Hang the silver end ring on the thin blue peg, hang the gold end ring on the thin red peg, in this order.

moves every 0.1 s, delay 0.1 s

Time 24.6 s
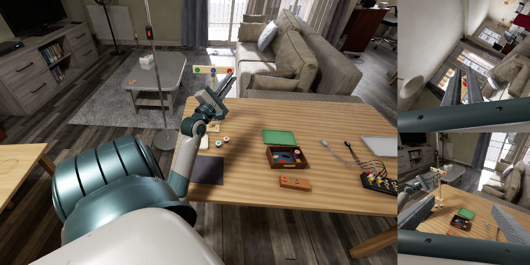C543 R624529295473535590596500529128e639582199 L535583419555467577564576487011e473658305

L500501513
L500501514
L500501514
L501501516
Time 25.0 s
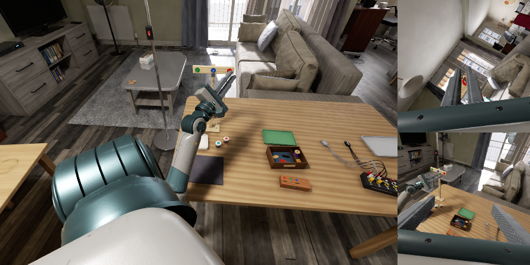C543 R624529295473535590596500529128e639582199 L535583423555467576564576487011e472657309

L501501518
L501502518
L500502515
hold
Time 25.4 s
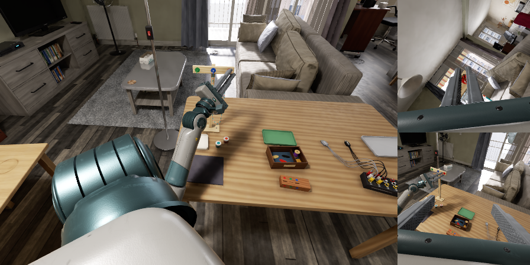C543 R624529295473535590596500529128e639582199 L536584429555467576564576487011e471655314

hold
hold
hold
hold
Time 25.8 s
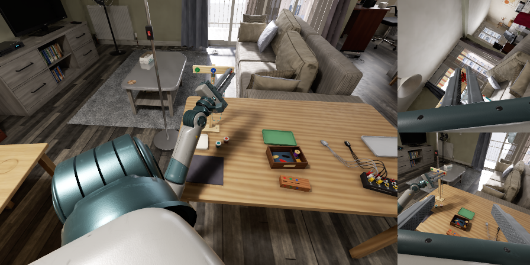C543 R624529295473535590596500529128e639582199 L536585432555467576564576487011e470655316

hold
hold
hold
hold
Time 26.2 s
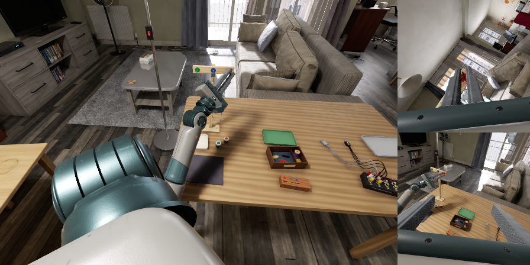C543 R624529295473535590596500529128e639582199 L536585432555467577564576487011e470655316

hold
hold
hold
hold
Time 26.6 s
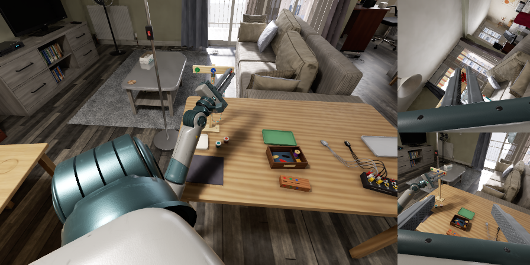C543 R624529295473535590596500529128e639582199 L536585432555467577564576487011e470655316

hold
hold
hold
hold
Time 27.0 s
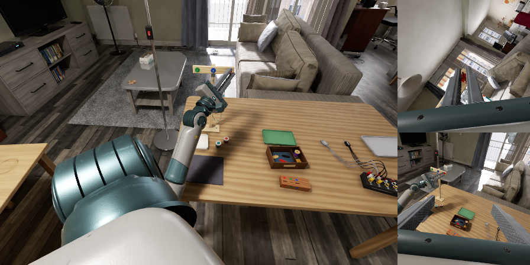C543 R624529295473535590596500529128e639582199 L536585432555467577564576487011e470655316

hold
L500499499500500500517
hold
hold
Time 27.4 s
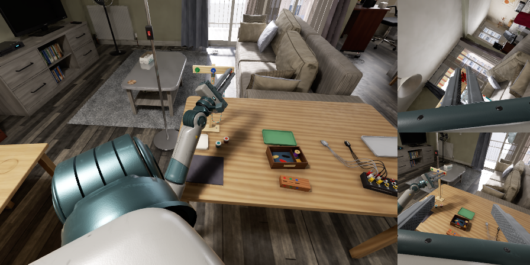C543 R624529295473535590596500529128e639582199 L536585432555467577564576487020e470655316

hold
L499498498
L499498493
L498497484
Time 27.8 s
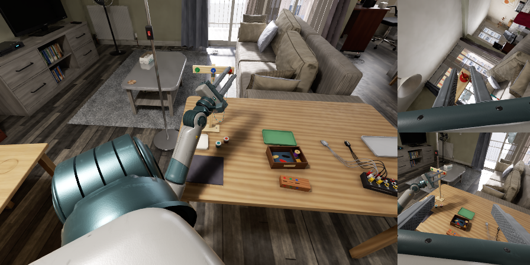C543 R624529295473535590596500529128e639582199 L536585432555467577564576487028e471655315

L497496471
L496496458501500500510
L495499446
L495503441500500500509
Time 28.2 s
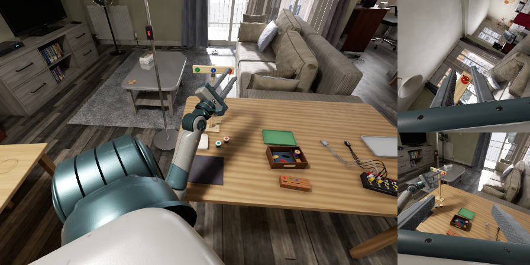C543 R624529295473535590596500529128e639582199 L535584424555467577564576487038e472657309

L495504443
L496504452500500500503
L497503465
L498502478
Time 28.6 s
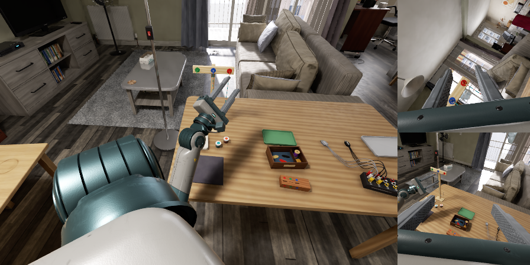C543 R618526296473535590596500529128e633579200 L528582407555467577563576487050e467657293

L498501489
hold
hold
hold
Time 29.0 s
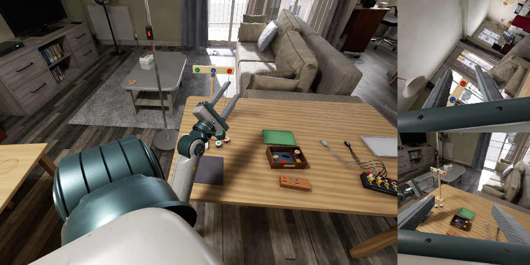C543 R618526296473535590596500529128e633579200 L528583401555467577563576487050e466657287

hold
hold
hold
L499500500
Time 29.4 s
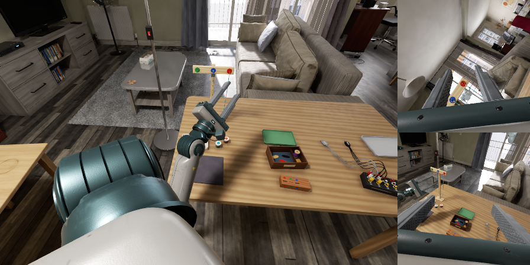C543 R618526296473535590596500529128e633579200 L527583401555467576563576487050e466657287

hold
hold
hold
hold
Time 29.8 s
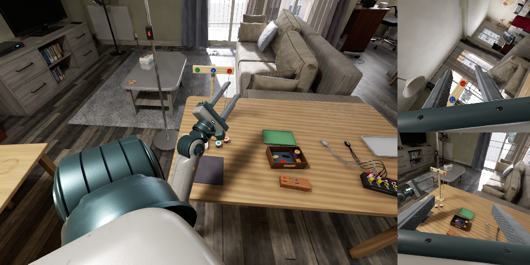C543 R618526296473535590596500529128e633579200 L527583401555467576563576487050e465657287

hold
hold
hold
hold
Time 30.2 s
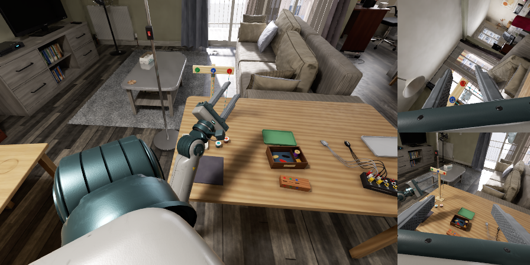C543 R618526296473535590596500529128e633579200 L527583401555467576563576487050e465657287

done
